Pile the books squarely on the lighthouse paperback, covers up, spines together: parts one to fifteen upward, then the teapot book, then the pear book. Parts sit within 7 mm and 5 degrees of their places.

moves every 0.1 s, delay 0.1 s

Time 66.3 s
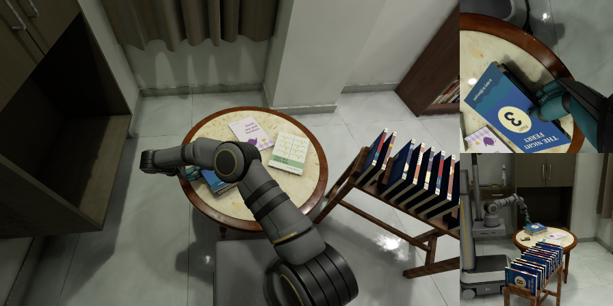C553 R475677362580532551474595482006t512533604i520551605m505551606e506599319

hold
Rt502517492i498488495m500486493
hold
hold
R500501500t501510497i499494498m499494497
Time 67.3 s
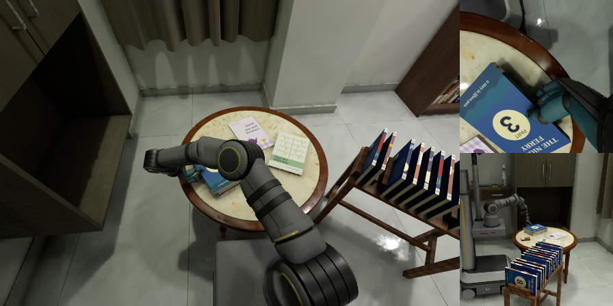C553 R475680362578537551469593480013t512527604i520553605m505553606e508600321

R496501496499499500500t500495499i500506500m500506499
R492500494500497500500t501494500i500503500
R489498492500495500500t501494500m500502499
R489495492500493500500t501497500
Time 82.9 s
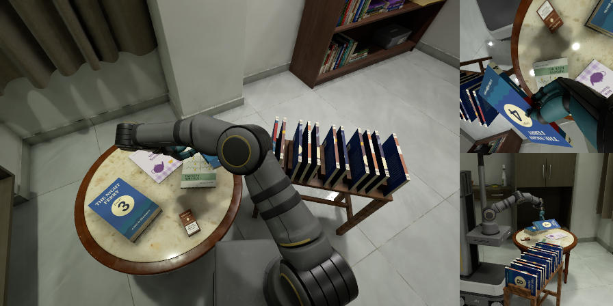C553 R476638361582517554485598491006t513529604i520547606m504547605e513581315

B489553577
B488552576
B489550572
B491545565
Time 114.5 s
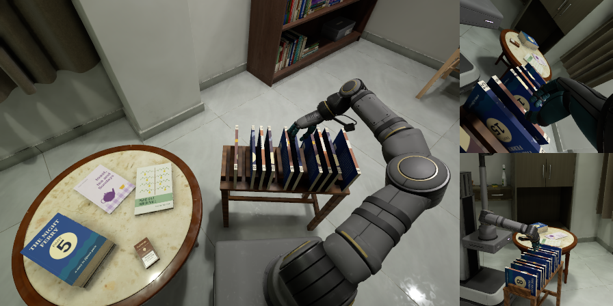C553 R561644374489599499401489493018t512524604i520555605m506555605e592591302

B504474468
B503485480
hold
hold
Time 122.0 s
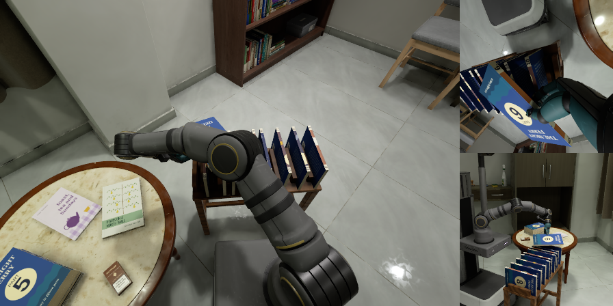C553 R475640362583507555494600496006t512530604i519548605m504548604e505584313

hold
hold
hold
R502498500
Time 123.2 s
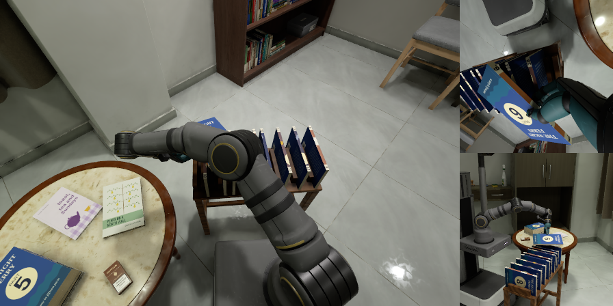C553 R476640361583507555494600496006t512530604i519548605m505548605e504584313

B494530537
B491539549
B488547559
B486554567
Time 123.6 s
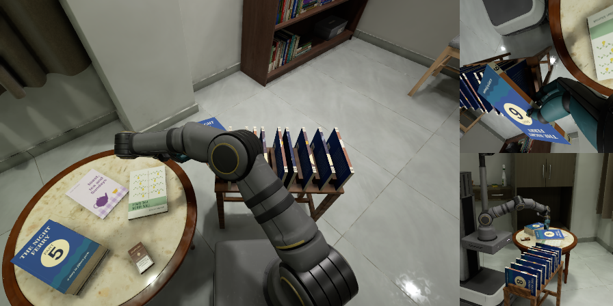C553 R476640361583507555494600496006t512530604i519548605m505549605e505584313

B485559573
B484562578
B483564581
B482564581
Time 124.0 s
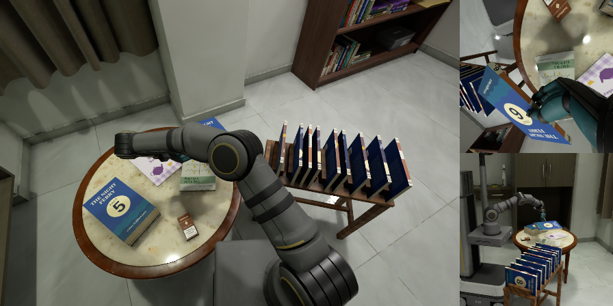C553 R476640361583507555495600496006t511530604i519548605m505549605e505584313

B483562578
B484558574
B486553568
B488547559
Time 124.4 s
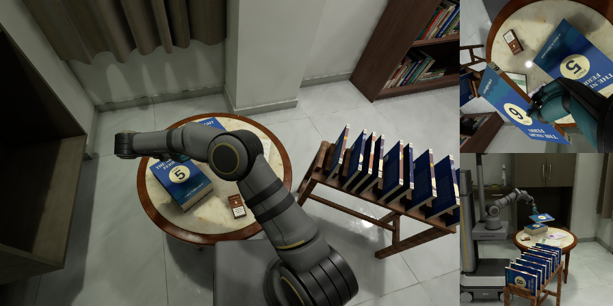C553 R476640361584507555495600496006t511530604i519548605m505549605e510584314

B491539549
B493530537
B496520525
B498510512
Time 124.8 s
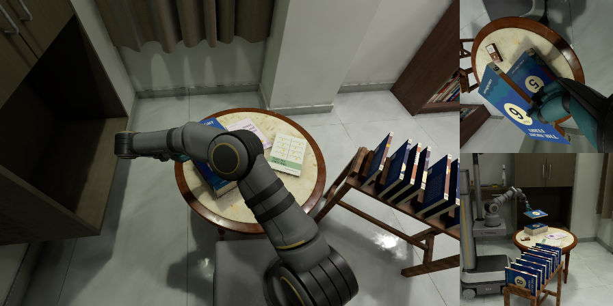C553 R476640362583507555495600496006t511530604i519548605m505549605e506584313

hold
hold
hold
hold
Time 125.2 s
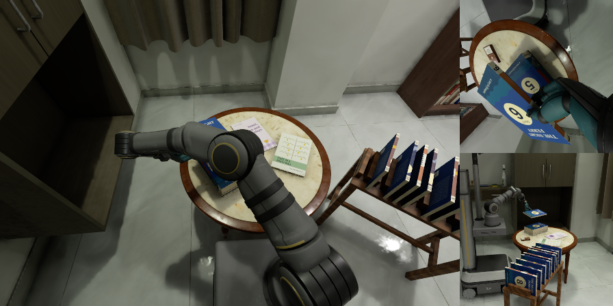C553 R476640362583507555494600496006t511530604i519548605m505549605e505584313

hold
hold
hold
R502508500
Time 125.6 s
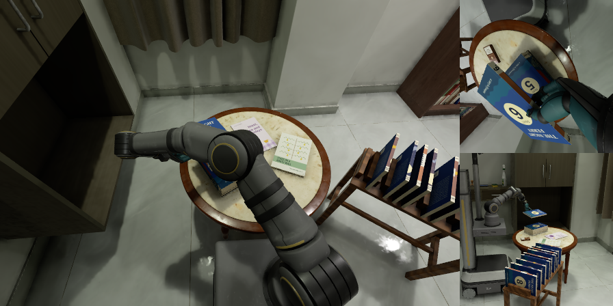C553 R476640362583507555495600496006t511530604i519548605m505549605e505584313

R503518500
R504536500501500500500
R505549500501501501500
R505556499
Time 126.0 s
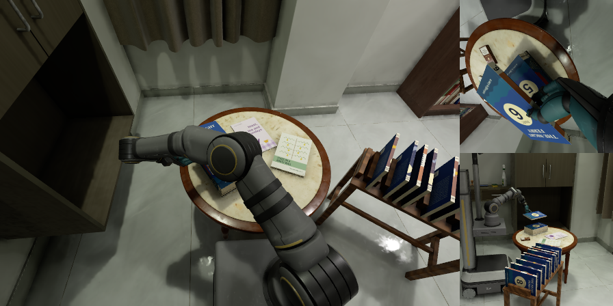C553 R477650362584507554494600497006t511530604i519548605m505549605e504588314

R505555499
R503546499
R501538499e494526503
R500528499
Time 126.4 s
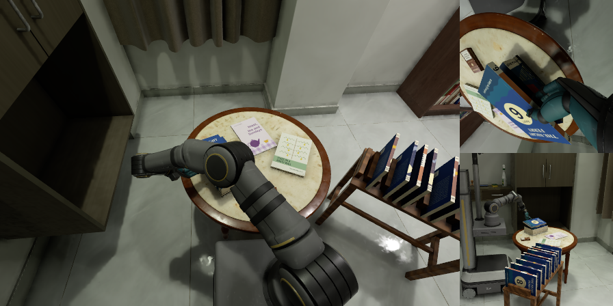C553 R478665361584507554494600497006t511530604i519548605m505549605e502595315

R500521499499499499500
R500512500
R500506500
hold
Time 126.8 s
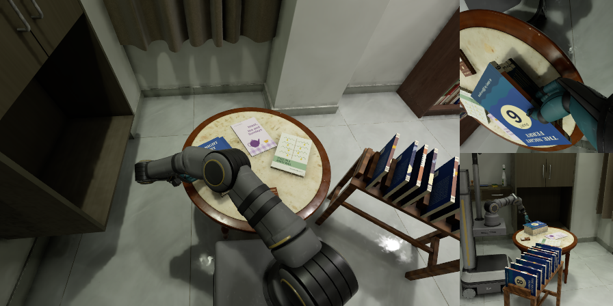C553 R478673361584507554495600496006t511530604i519549605m505549605e500602316

hold
R500500500t501516494i499491496m500494497
R500501500t500505498i500497499m500498499
Rt500499500i500501500m500501500
Rt500499500i500502500m500502500
R500500499t500499500i500503500m500502500
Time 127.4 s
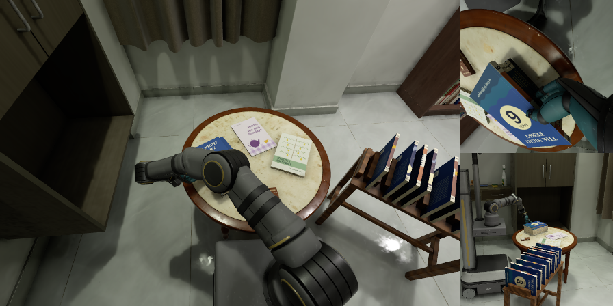C553 R477673361584507554495600496008t511528604i519549605m505549605e500602315

R498500498t500499499i500503500m500503500
R494500495500499501500t500496499i500506500m500506500
R490500493500497501500t501495500
R487498491500495500500t501495500
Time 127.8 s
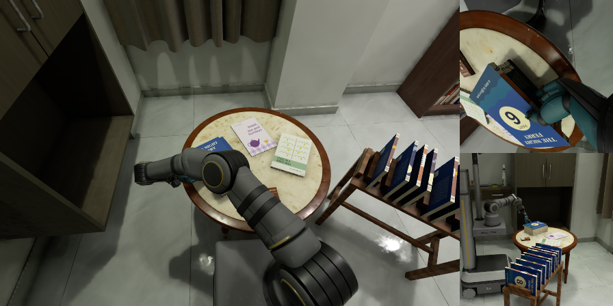C553 R477673360584507555495600496015t511525604i519553605m505553605e499602315

R486495491500493500500t501498500i501502500
R489488495500491500500
R493483501500490500500
R499485506500492500500
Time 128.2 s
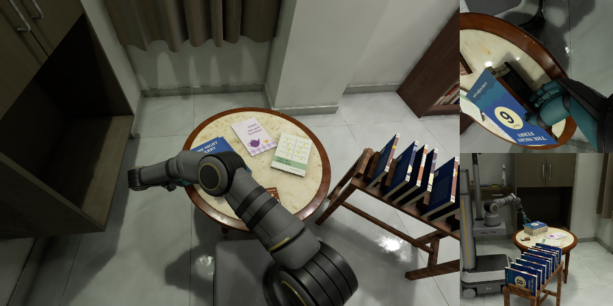C553 R472671358578507562495600496022t512522604i520557605m505556605e498599313

R504492508500495500500
R506497507
R505499505
R504499503
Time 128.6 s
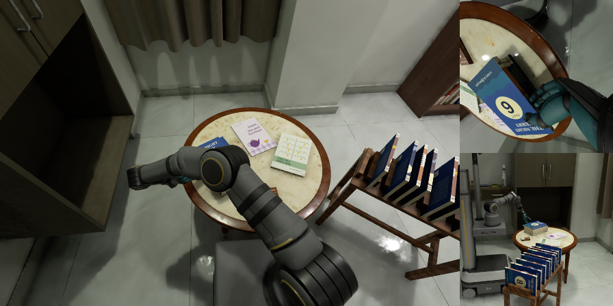C553 R472668360574507566495600495022t512522604i520557605m505556605e500596314

R505499503
R505499502
R505499502
R504500502
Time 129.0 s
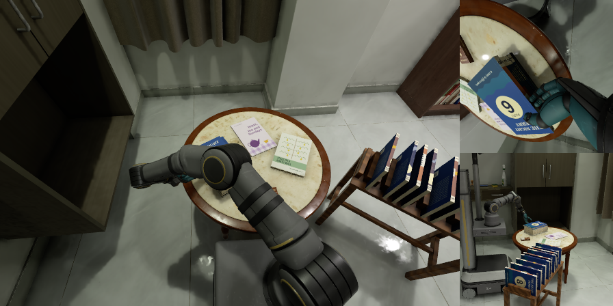C553 R473668361574507566495600495022t512522604i520557605m505556605e501596314

R504500503
R504500503
R504500503
R504500503
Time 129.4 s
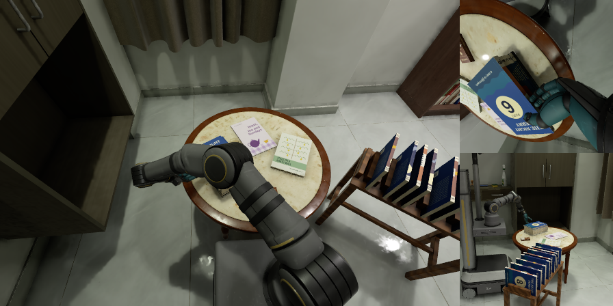C553 R474668362574507566495600495022t512522604i520557605m505556605e501595315

R504499503i499500500
R505499503
hold
hold
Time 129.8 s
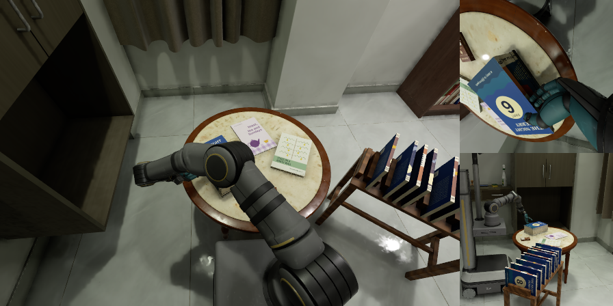C553 R476668363574507566495600495022t512522604i519557605m505556605e502595315

R502499501
Ri501500500
hold
R501500500
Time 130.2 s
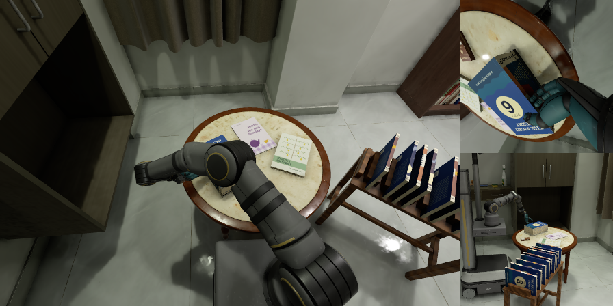C553 R476668363574507566495600495022t512522604i520556605m505556605e502595316

hold
hold
hold
R500500500
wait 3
R495496494
R490489490t501506499i499497499m500497499
R488472489t500501500i500498500m500499500e500488496
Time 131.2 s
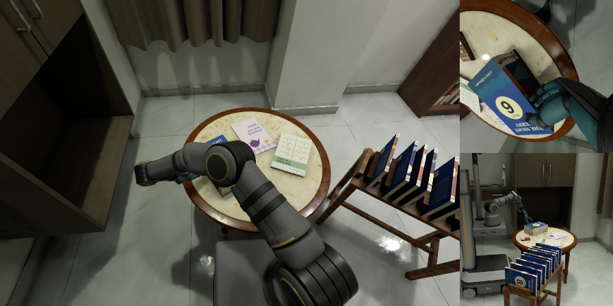C553 R476668363574507566495600495022t512522604i520556605m505556605e502595315

R494458493499501501500t501503500i500498500m500498500
R512455501494505502500t501510498i500495499m500495499
R531462508488510503500t500500501i499500500m500499500
R547479514483514503500i500502501m501502501
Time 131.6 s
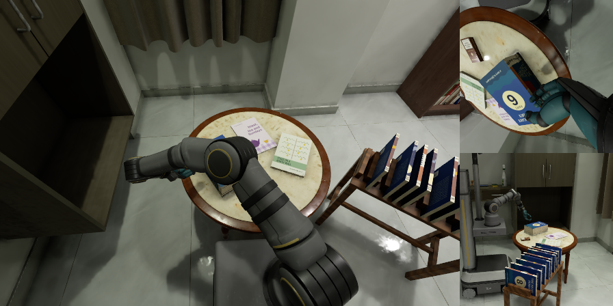C553 R475656360576510564494599492011t513529603i520552604m505552604e507586315

R555494516480516505500
R557504516479517506500
R558507514479518508500e543502517
R556507511480518510500t500499500e545503515
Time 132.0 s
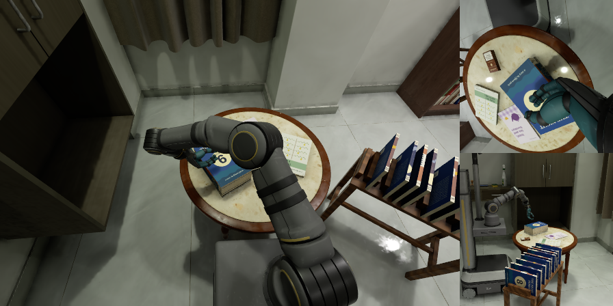C553 R491653364584525548486596474018t513525605i520555606m506555606e517583319

R554506508481517513500
R552505507482517515500
R550504506484516516500
R548503505486516517500
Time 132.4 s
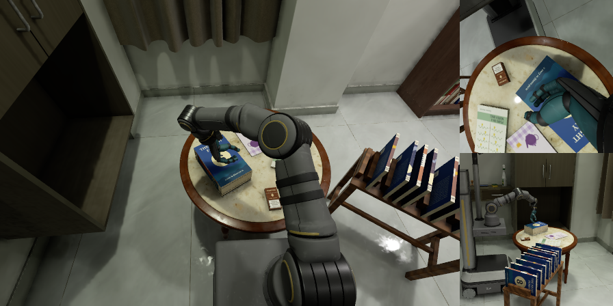C553 R512657367586548519464582457019t513524605i520555606m506555606e536584324

R547501503488516518500
R545500503490516519500
R544498503491516520500
R543497503494515521500e547504492
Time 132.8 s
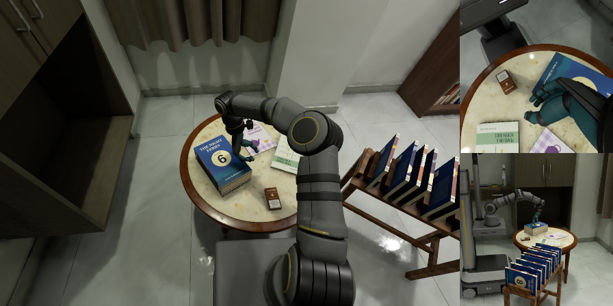C553 R525658367577564498442568455019t513524605i520555606m506555606e547584324

R542495503496515522500
R542494503498515522500
R541493503500516522500
R542492503502516522500
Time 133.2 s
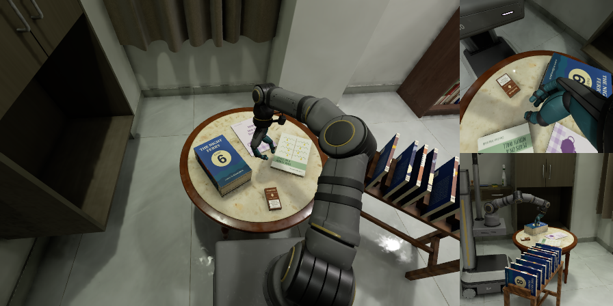C553 R539657367556581482420547464019t513524605i520555606m506555606e563585320

R542490504505516522500
R544488504507515521500
R544486504509516521500
R546485503510516519500
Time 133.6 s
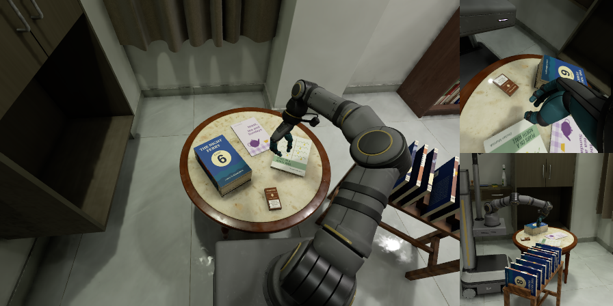C553 R554654369526594478404523484019t513524605i520555606m506555606e580586310

R547484503512517519500e535507467
R550482503514517517500e533508465
R550482502515516516500
R542484502513514513500
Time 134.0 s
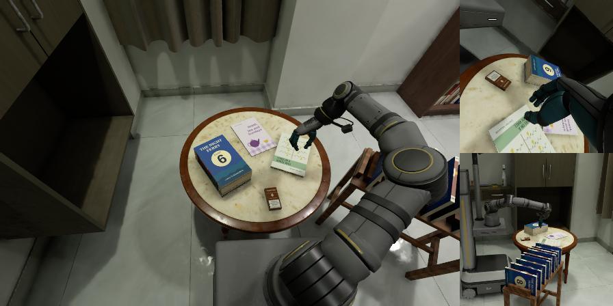C553 R569648370501599490400502506019t513524605i520555606m506555606e591588299

R531488501510510510500
R518493501506506505500
hold
hold
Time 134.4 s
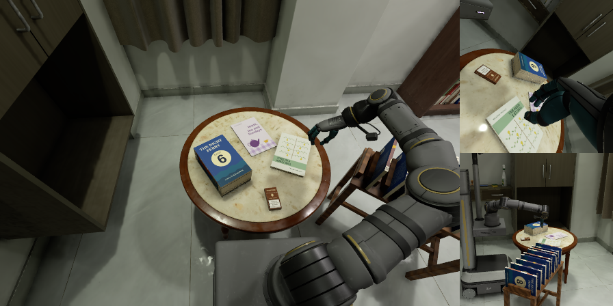C553 R579644371490599502402490517019t513524605i520555606m506555606e595589293

R500500500500500500500
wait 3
R499499501
R498499501
hold
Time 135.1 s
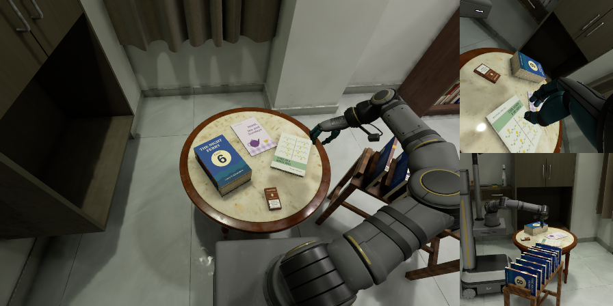C553 R579644371490599502402490517019t513524605i520555606m506555606e595589293

hold
hold
hold
B501498496
B505491485
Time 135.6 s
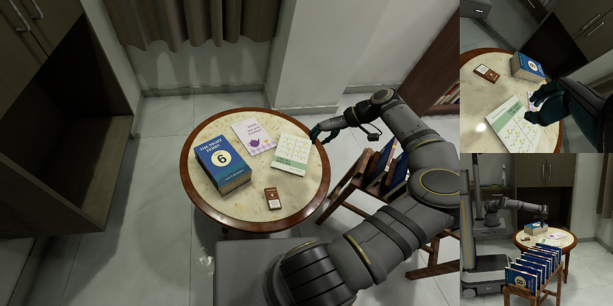C553 R579644371490599502402490517019t513524605i520555606m506555606e595589293

B510480470
B515470454
B518462441
B520456432
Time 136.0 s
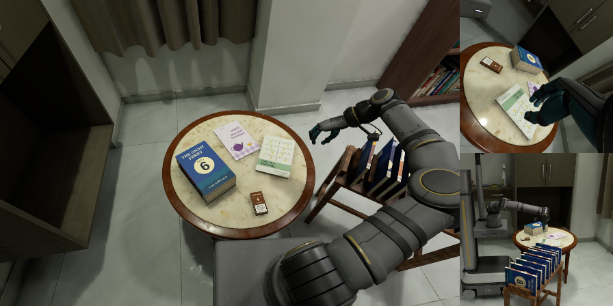C553 R579644371490599502402490517019t513524605i520555606m506555606e592589293

B521453427
B522453426
B521456430
B518461439
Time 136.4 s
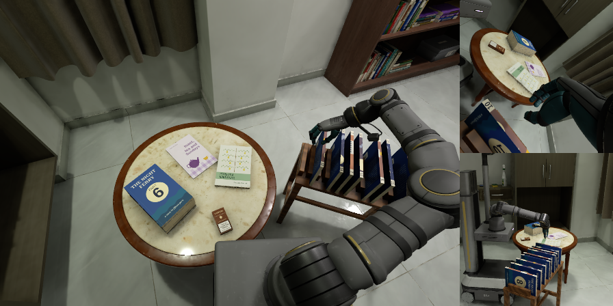C553 R579644371490599502402490517019t513524605i520555606m506555606e595589293

B514469451
B510478466
B506489482
hold
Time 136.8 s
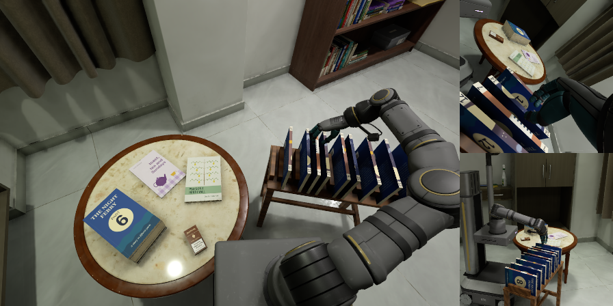C553 R578644371490599502402489517019t513524605i520555606m506555606e594589293

hold
hold
hold
hold
hold
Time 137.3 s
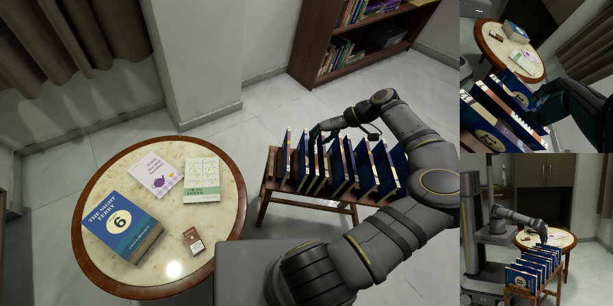C553 R579644371490599502402490517019t513524605i520555606m506555606e595589293

hold
R500506500
R501513500
R501522500
R501527500
R501527500
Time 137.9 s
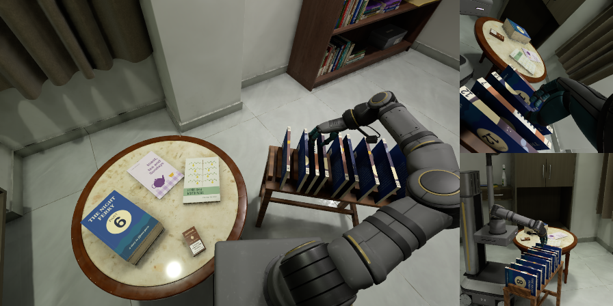C553 R579649371490599502402490517019t513524605i520555606m506555606e595592294

R501521500
R502513500
R503507500
R504503499
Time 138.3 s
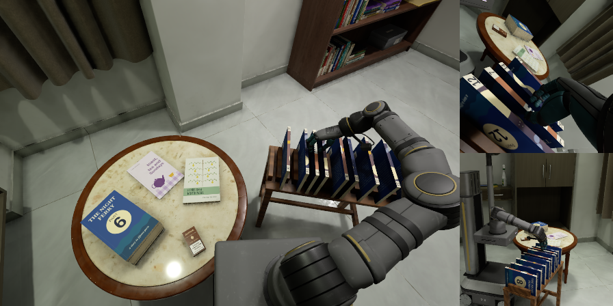C553 R579656371490599502402490517019t513524605i520555606m506555606e596594294

R505501499
hold
R502501500
R501503500
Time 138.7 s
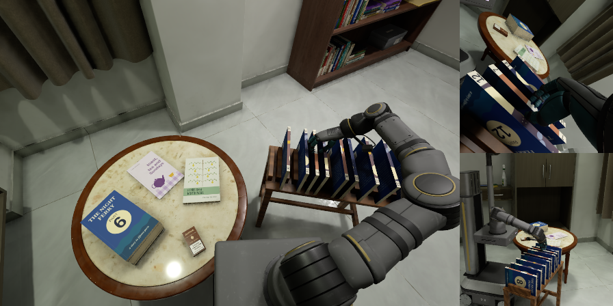C553 R581656371490599502402490517019t513524605i520555606m506555606e596595294

R500505500
R500507500
R500507500
R500505500
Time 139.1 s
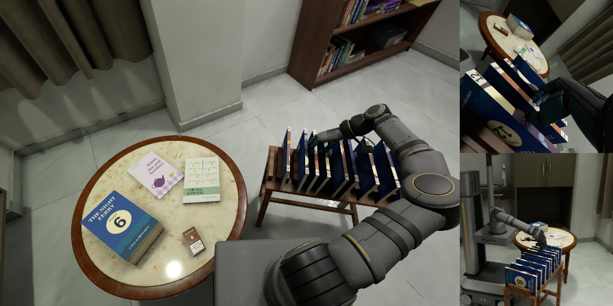C553 R581658371490599502402490517019t513524605i520555606m506555606e596596295

hold
R500501500
hold
Rt500499500
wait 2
